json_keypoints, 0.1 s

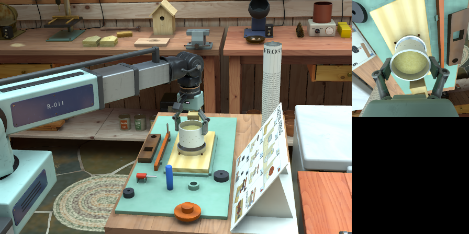R 555 -424 807, 0 0 -100, 26 97 0, 83. Base. Camera -827 -622 1487, 90 16 -41, 16 -99 -5
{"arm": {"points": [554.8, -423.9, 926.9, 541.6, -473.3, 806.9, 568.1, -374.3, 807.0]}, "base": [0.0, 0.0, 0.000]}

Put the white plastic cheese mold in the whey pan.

{"arm": {"points": [554.1, -423.1, 920.2, 541.7, -469.3, 800.1, 566.5, -376.8, 800.2]}}
